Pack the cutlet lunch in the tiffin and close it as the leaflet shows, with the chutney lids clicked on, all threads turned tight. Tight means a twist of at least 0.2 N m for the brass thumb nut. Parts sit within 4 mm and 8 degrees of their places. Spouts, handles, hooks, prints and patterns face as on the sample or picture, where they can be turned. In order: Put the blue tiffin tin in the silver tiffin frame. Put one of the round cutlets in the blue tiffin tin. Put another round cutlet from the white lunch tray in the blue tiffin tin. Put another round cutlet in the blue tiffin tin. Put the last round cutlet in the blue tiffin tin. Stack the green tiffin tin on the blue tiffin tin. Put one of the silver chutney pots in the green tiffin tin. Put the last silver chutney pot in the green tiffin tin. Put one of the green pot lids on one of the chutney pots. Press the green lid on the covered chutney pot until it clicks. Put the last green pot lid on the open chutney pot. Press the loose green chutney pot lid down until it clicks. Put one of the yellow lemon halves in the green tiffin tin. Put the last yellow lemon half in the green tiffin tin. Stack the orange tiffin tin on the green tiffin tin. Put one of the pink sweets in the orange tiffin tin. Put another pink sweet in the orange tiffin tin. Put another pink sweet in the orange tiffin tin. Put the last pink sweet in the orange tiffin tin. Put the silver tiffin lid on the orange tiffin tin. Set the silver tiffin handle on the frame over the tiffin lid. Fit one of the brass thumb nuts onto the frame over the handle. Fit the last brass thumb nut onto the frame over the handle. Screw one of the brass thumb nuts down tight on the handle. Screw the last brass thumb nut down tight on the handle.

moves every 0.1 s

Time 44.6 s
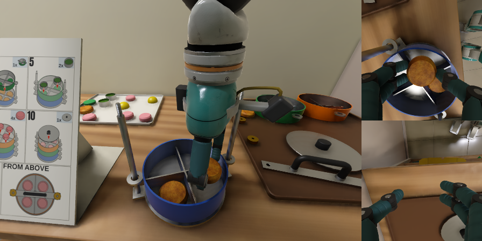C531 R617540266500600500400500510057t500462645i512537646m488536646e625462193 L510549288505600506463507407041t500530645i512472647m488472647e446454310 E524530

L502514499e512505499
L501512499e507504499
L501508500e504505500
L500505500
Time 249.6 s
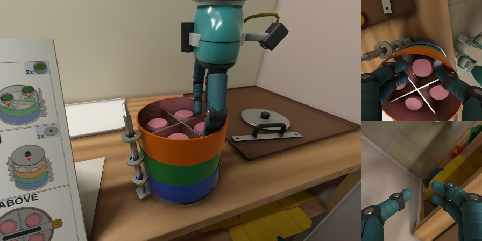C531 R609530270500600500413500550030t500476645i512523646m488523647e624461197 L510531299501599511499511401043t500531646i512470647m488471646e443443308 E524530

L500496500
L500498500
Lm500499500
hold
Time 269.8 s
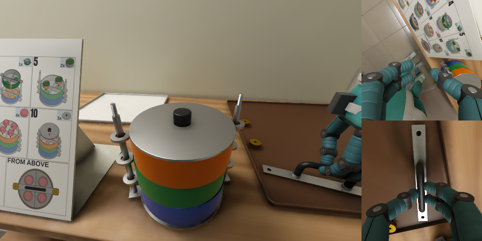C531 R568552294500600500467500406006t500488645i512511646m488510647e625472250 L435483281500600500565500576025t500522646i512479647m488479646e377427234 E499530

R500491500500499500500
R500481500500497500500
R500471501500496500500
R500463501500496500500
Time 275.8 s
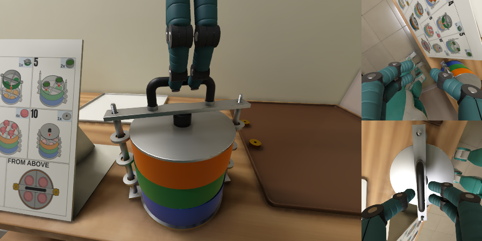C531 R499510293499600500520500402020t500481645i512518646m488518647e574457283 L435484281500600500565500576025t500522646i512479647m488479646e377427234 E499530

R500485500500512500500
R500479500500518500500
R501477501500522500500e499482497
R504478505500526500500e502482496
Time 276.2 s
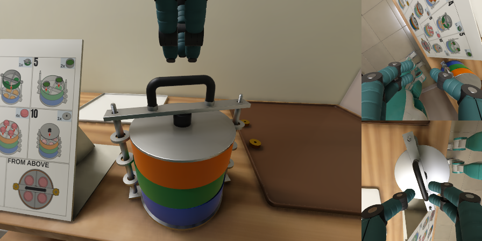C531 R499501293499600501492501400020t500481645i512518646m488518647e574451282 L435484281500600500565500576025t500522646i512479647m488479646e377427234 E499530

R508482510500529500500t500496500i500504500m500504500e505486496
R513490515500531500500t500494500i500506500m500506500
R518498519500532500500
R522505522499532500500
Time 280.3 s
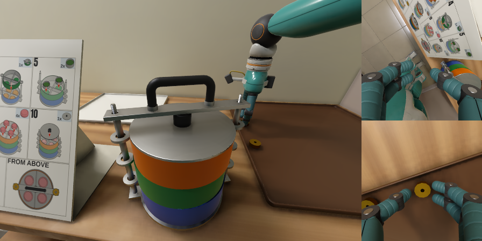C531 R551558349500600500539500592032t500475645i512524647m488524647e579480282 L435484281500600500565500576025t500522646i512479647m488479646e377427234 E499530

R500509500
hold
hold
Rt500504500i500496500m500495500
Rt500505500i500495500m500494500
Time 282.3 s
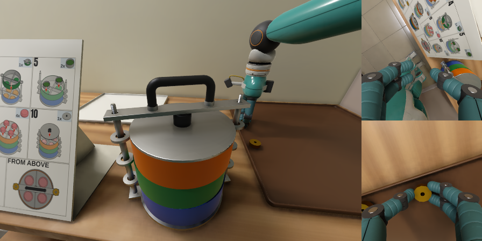C531 R551559349500600500538500593019t500481645i512517647m488518647e578481282 L435484281500600499565500576025t500522646i512479647m488479646e377427234 E499530

R497471498500489500500e508478501
R492465494500485500500
R482464486500482500500
R473467478500480500500
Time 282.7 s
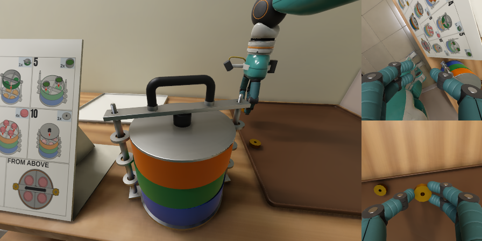C531 R547545346500600500517500598019t500481645i512517647m488518647e582471281 L435484281500600500565500576025t500522646i512479647m488479646e377427234 E499530

R468470473499480500500
R466472472499480500500
R465475472499481501500
R465475472499481501500
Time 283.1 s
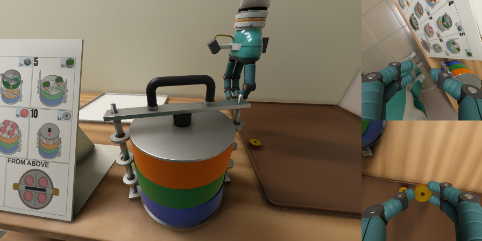C531 R533533334500600500487500599019t500481645i512517647m488518647e585463281 L435484281500600499565500576025t500522646i512479647m488479646e377427234 E499530

R465475471499481500500e492482501
R464475471500481500500
R464475471500481500500
R464475471499481501500
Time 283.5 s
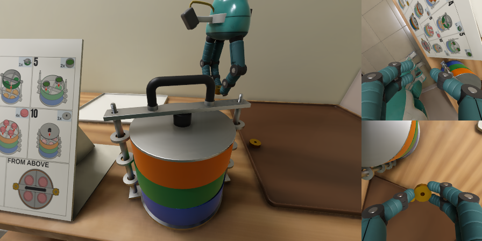C531 R518522321501600500459500591019t500481645i512517647m488518647e580456281 L435484281500600499565500576025t500522646i512479647m488479646e377427235 E499530

R464475472499481501500
R465475472499481500500
R464475471499481500500e478484501
R464475471500481500500
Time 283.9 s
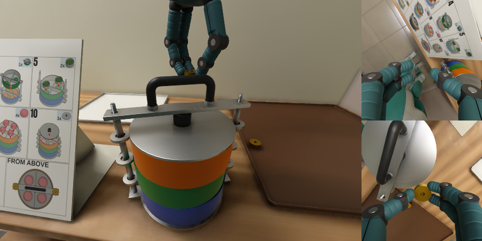C531 R502511309500600500435500576019t500481645i512517647m488518647e572450282 L435484281500600499565500576025t500522646i512479647m488479646e377427234 E499530

R465475471500481500500
R465476471499480501500
R465478471499479501500
R466484473500479500500
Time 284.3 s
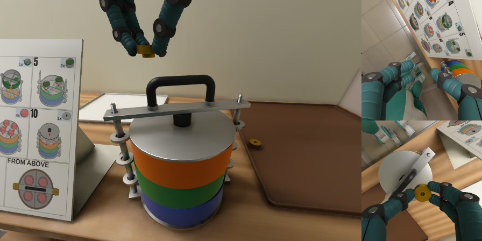C531 R487501296500600500415500553019t500481645i512517647m488518647e561445282 L435484281500600500565500576025t500522646i512479647m488479646e377427234 E499530

R472497478500479500500
R480510484499481501500
R490518492499486501500e492508502
R497518497500490500500
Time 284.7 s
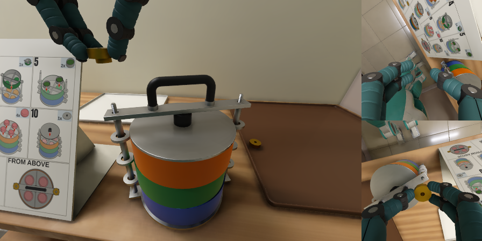C531 R478504289500600499404500528019t500481645i512517647m488518647e553447282 L435484281500600499565500576025t500522646i512479647m488479646e377427235 E499530

R500511499
hold
R500500500500500501500
hold
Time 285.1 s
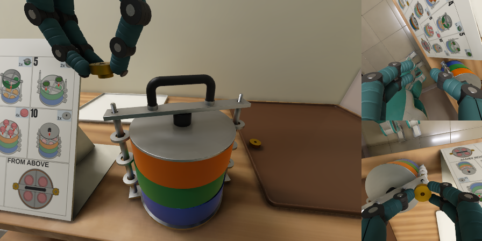C531 R478506288500600499403500524019t500481645i512517647m488518647e553448283 L435483281500600500565500576025t500522646i512479647m488479646e377427234 E499530

R500500501500500500500
R500502500
R500505500
R500506500
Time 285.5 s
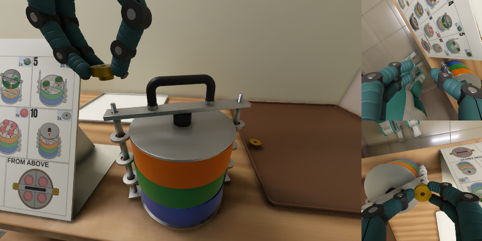C531 R478507289500600499403500524019t500481645i512517647m488518647e553449283 L435483281500600500565500576025t500522646i512479647m488479646e377427234 E499530

R500506500
R500506500
R500506500
R499505500
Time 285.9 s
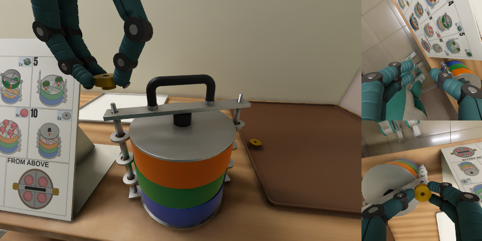C531 R478510289500600499403500524019t500481645i512517647m488518647e553450283 L435483281500600500565500576025t500522646i512479647m488479646e377427234 E499530

R499505500
R500505500
R500505500
R500505500
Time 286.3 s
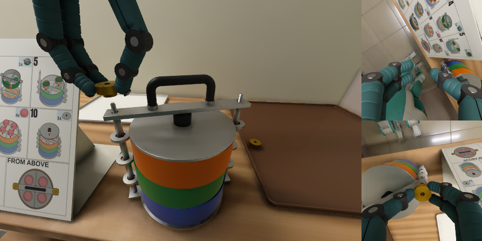C531 R477512289500600499403500524019t500481645i512517647m488518647e552451283 L435483281500600500565500576025t500522646i512479647m488479646e377427234 E499530

R500506500
R500506500
R500506500
R500505500
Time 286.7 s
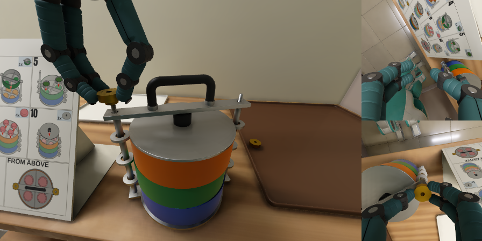C531 R477515289500600499403500524019t500481645i512517647m488518647e552453284 L435483281500600500565500576025t500522646i512479647m488479646e377427234 E499530

R500505500
R500505500
R500505500
R500503500
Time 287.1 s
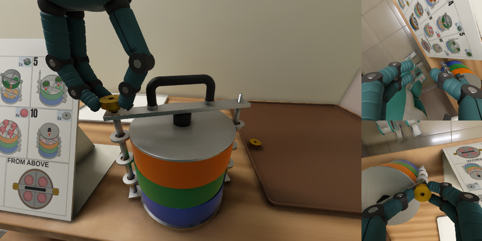C531 R477517289500600499403500524019t500481645i512516646m488517647e552454284 L435483281500600500565500576025t500522646i512479647m488479646e377427234 E499530

hold
Rt500509497i500493497m500493498
Rt500511496i500492497m500492498
R500500500
hold
hold
hold
R500500500
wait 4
Rt500505499i500497499m500496499
Rt500499500i500501500m500501500
Rt500498500i500502500m500502500
Rt500497500i500503500m500503500
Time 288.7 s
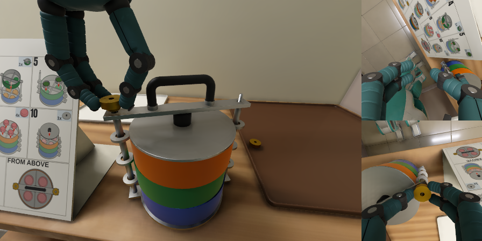C531 R477517289500600499403500524022t500479645i512518646m488519647e552454284 L435483281500600500565500576025t500522646i512479647m488479646e377427234 E499530

hold
Rm500502500
hold
Ri500502500m500502500
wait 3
R500492500500496500500
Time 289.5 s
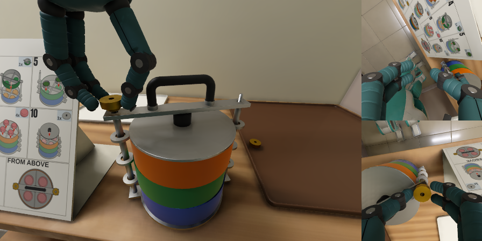C531 R477517289500600499403500524027t500478646i512521646m488522647e552454284 L435483281500600500565500576025t500522646i512479647m488479646e377427234 E499530

R500482500500492500500
R501470501500487500500
R504464503500483500500t500497500i500503501m500502500
R516464509500477500500
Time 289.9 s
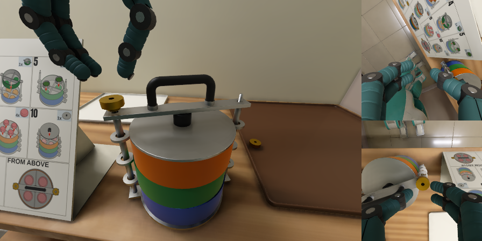C531 R478507289500600500400500509027t500478646i512521646m488522647e553449283 L435483281500600500565500576025t500522646i512479647m488479646e377427234 E499530

R529470514500473500500
R540484519500473500500i500501500
R546499522499475500500e540504499
R548508524499477500500
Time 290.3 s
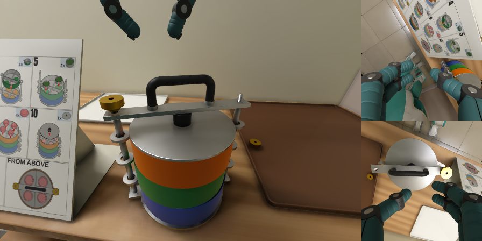C531 R494498297499600499405499468032t500475646i512524647m488524647e567448282 L435483281500600500565500576025t500522646i512479647m488479646e377427235 E499530

R548511524500478499500
R548511523501478499500
R548511523500479500500
R548511524500479500500
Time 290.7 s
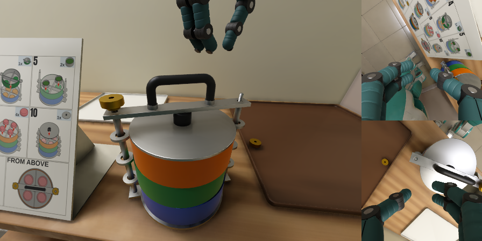C531 R515502307500600500421499439032t500475646i512524647m488524647e584453280 L435483281500600500565500576025t500522646i512479647m488479646e377427235 E499530

R547511524500478500500
R547512523500478500500e528506488
R546515522500478500500
R542522520500477500500
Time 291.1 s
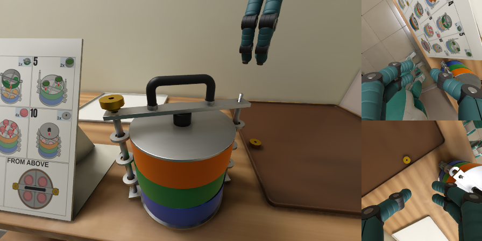C531 R535508317499600500444499417032t500475646i512524647m488524647e597457274 L435483281500600500565500576025t500522646i512479647m488479646e377427234 E499530

R536530517500475499500
R525536513500476499500
R516540508500478500500
R507543503501480500500
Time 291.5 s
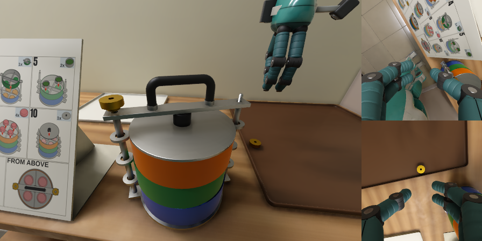C531 R547523323500600499476499403032t500475646i512524647m488524647e602465272 L435483281500600500565500576025t500522646i512479647m488479646e377427234 E499530

R503545500501481500500e501519499
R500546499500482500500e499519500
R500543500500483500500
R499536500500486500500
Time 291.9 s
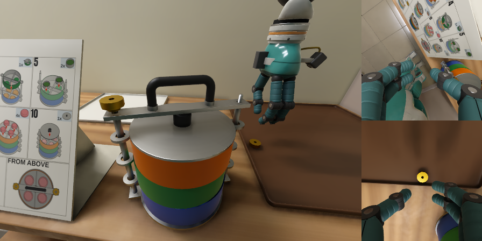C531 R548542323500600499503499400032t500475646i512524647m488524647e602474272 L435484281500600499565500576025t500522646i512479647m488479646e377427235 E499530

R500524500500490500500
R500513499500495500500
hold
hold
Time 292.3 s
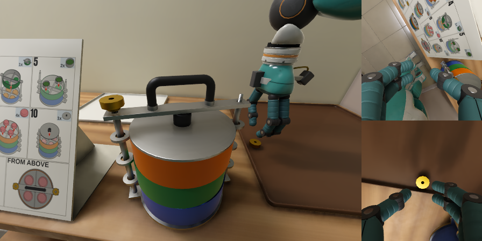C531 R548549323500600500512500401032t500475646i512524647m488524647e601478272 L435483281500600500565500576025t500522646i512479647m488479646e377427234 E499530

R501508500 L505503501500494500500
R501515499 L511506502500487500500
R501519499 L518510504500479499500
R500517500 L524514505500474499500
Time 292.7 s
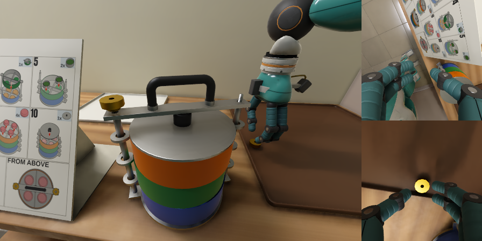C531 R548554323500600500512500401032t500475646i512524647m488524647e601480272 L439486282501600500550500586025t500522646i512479647m488479646e379426238 E499530

R500517500 L526517505500471499500
R500514500t500505500i500495500m500495500 L527517505500470499500e517492518
R500508500m500494500 L526516505500472499500e519492518
Rt500505500i500494500m500494500 L524514505500475499500e518494517
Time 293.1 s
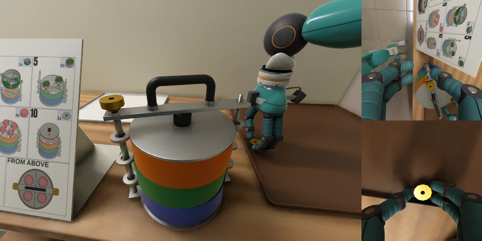C531 R548560323500600500512500401026t500478646i512521647m488521647e600483272 L451493284501600500510500599025t500522646i512479647m488479646e387423246 E499530

R500501500t500505500i500494500m500494500 L518511504500480499500e513497513
Rt500503500i500494500m500494500 L511508502500487499500e510496507
Rt500500499i500499500m500494500 L505504501500493499500e505498503
Rt500504498i500496498m500497498
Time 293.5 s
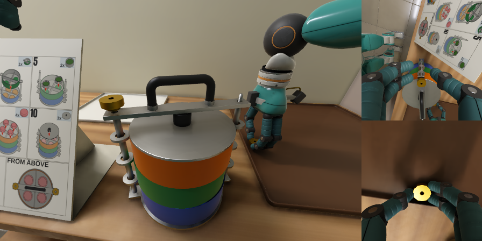C531 R548560323500600500512500401021t500479646i512518648m488516648e600483272 L457497285502600500488500599025t500522646i512479647m488479646e391421249 E499530

Rt500510496i500494497m500495497
hold
R500498500 L501500500500500500500
R500491500500497500500t500508498i500494498 L504502501500496500500
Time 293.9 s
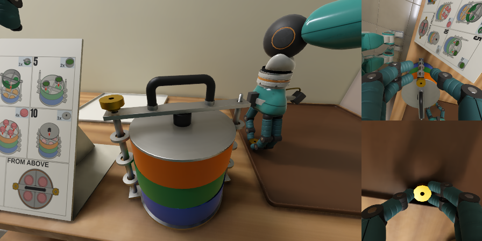C531 R548560323500600500512500401019t500481645i512518647m488516647e600483272 L457497285502600500488500599025t500522646i512479647m488479646e391422250 E499530

R499482500500493500500m500494498 L509504502500490500500
R498472499500489501500 L515509503500483499500
R495464496500487501500 L520513504499477499500
R490460491500484500500e503476501 L524515504499474499500
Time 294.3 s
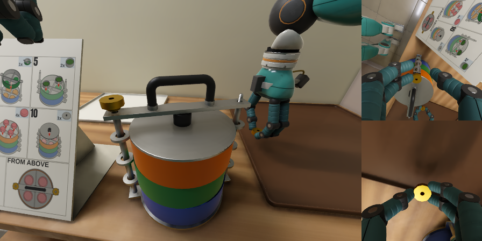C531 R547549322500600500526500403019t500481645i512518647m488516647e602478272 L463500286503600500465501594025t500522646i512479647m488479646e396421254 E499530

R484458485500482500500 L525516504499474499500
R479459480500481500500t500509497i500492498m500493498 L523517504500474499500
R477460479499482500500t500510496i500491497m500492497 L521517504500475498500
R476461478499482500500t500511496 L517515504499478498500
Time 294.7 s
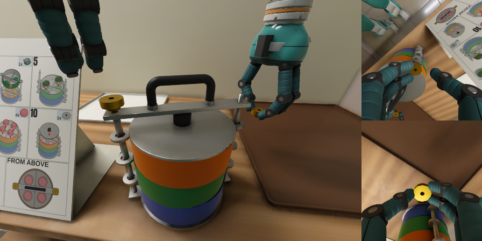C531 R539531314500600500551500414019t500481645i512517647m488516647e601468273 L473508288504600501433502574025t500522646i512479647m488479646e407420261 E499530

R476462477499482500500 L512514503499482499500e516497507
R476462477500482500500 L507512502500486499500e512499505
R476462478500482500500 L504509501500490500500e506501504
R477465478499481500500 L501506500500494500500e504500502
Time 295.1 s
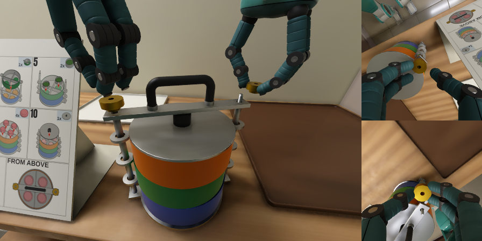C531 R528514304500600501573500431018t500481645i512517647m488516646e597461275 L477513289505600501418503557025t500522646i512479647m488479646e412420263 E499530

R479471480499482500500 Le501499500
R484482485500485500500
R490494490499489500500
R495500496499494500500
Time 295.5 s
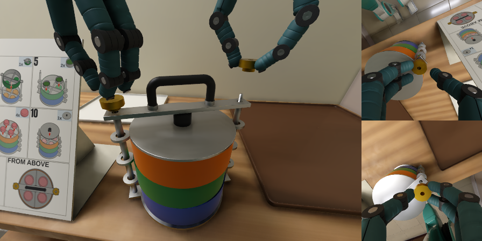C531 R521506297501600500586499449018t500481645i512517647m488516646e593457277 L477513289505600501417503556025t500522646i512479647m488479646e412420264 E499530

R498500500
Rt500509497i500493498m500493498
Rt500507497i500494498m500495498
hold
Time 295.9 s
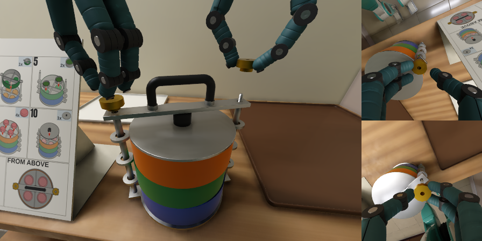C531 R521506297501600500587499451019t500481645i512517647m488516647e592457277 L477513289505600501417503556025t500522646i512479647m488479646e412420263 E499530

R500502500
R500505500
R500506500
R500506500
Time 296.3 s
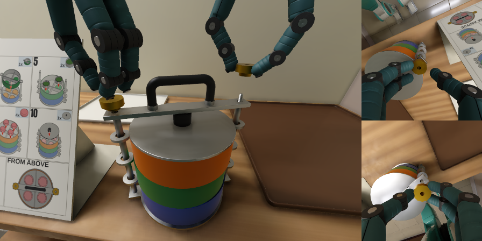C531 R521508297501600500587499451019t500481645i512517647m488516646e592458277 L477513289505600501417503556025t500522646i512479647m488479646e412420263 E499530

R500506500
R500506499
R500505500
R500505500
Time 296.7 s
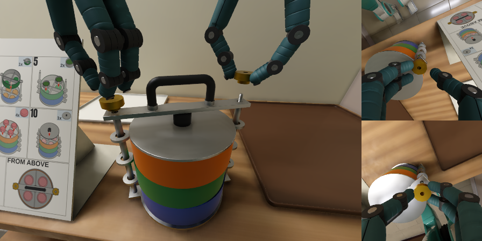C531 R521511297501600500587499451019t500481645i512517647m488516646e592459277 L477513289505600501417503556025t500522646i512479647m488479646e412420263 E499530

R500505500
R500505500
R500506500
R500506500
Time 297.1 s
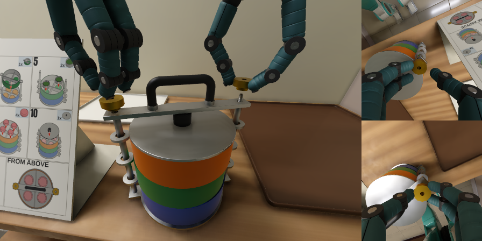C531 R521513297501600500587499451019t500481645i512517647m488516646e593460277 L477513289505600501417503556025t500522646i512479647m488479646e412420263 E499530

R500505500
R500505500
R500505500
R500505500e501499500
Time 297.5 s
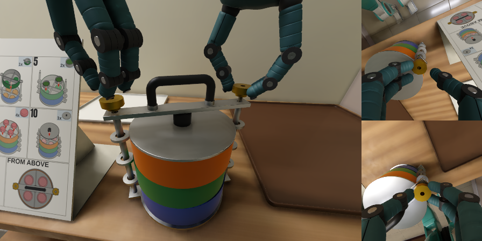C531 R521515297501600500587499451019t500481645i512517647m488516646e593462277 L477513289505600501417503556025t500522646i512479647m488479646e412420263 E499530

R500505500
R500505500
hold
R500502499t500508497i500492497m500494498
Rt500509497m500493498
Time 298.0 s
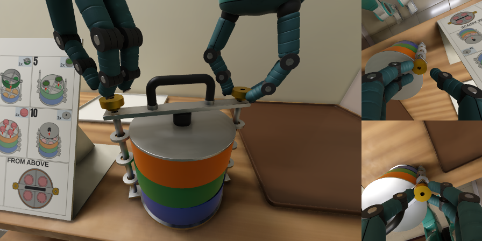C531 R521517297501600500587499451019t500481645i512517646m488516646e593462277 L477513289505600501417503556025t500522646i512479647m488479646e412420264 E499530

Rt500511497i500491497m500492498 L500500500
R500501500500504500500
R500502500499524499500t500510497m500493498
R500502501497546497500 L500501500
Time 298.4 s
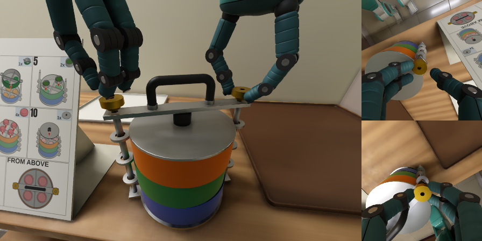C531 R521517298501600499573498432018t500481645i512517646m488516646e593461277 L477513289505600501417503556025t500522646i512479647m488479646e412420264 E499530

R500502501497558498500e497497501 L501508500
R501502501499560499500 L502515500t500495500i500504500m500504500
R501502500500560499500 L502512500499500500500i500505500
R501502500500560499500 L501505500498500500500t500495500i500505500m500501500
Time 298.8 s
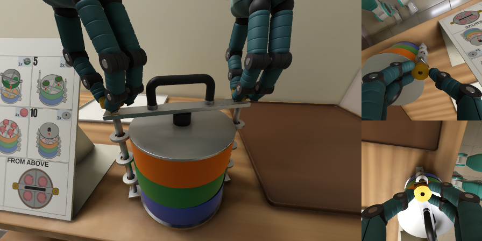C531 R521517298500600496495496400018t500482645i512517646m488516647e592460277 L477517289505600500417504556021t500519646i512481647m488481647e413421266 E499530

R501502500500561500500e506495496 L500501500497500501500t500498499i500501499m500501499
R501503500500561500500 L500501501498504501500t500494498i500503499m500504499
R501502500500560500500 L501502501499523501500t500491497i500506498m500507498
R501502499500560500500 L501502501500542501500t500493497i500505498m500506498
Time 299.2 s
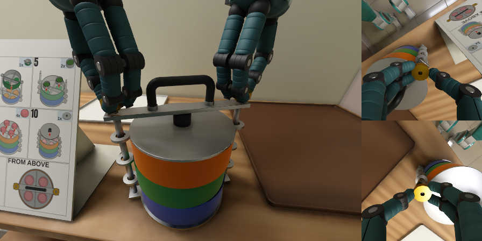C531 R521517298496600498419496441018t500482645i512517646m488516646e595459276 L477518289503600497431504572020t500519646i512482647m488481646e414424267 E499530

R501502499500561500500e504494498 L501501501500552500500t500492497i500506498
R501502499500561500500 L501501501500555500500t500491497i500506498m500506498
R501502499500561500500 L502501500500555500500t500490496i500507498m500507498e500510506
R500502499500560500500 L502501500500554501500
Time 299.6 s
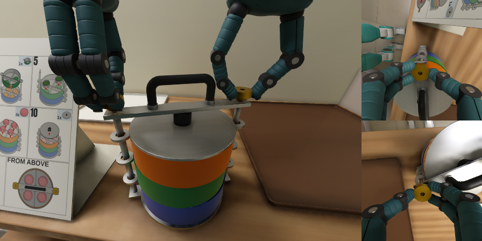C531 R522517297496600502403495526018t500482645i512517646m488516647e596456275 L478518289500600496504504600020t500518645i512482646m488481646e413429270 E499530

R500502499500560500500e498493499 L502501499500554501500
R500502499500560500500 L501501499500555500500t500491497
R500502499500560500500 L501501499500555500500
R500503499500560500500 L501501498500554500500e499507503
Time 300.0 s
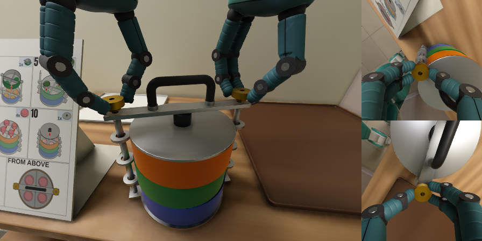C531 R522517297498600504458495591018t500482645i512517646m488516647e595454275 L478518289497600497575505567019t500518645i512482646m488481646e413433272 E499530

R499502500500560500500 L501501498500554500500
R499502500500561500500e493493502 L501501498500555500500
R499502500500561500500 L500501498500555500500
R499502500500561500500 L500501498500554500500e496506501
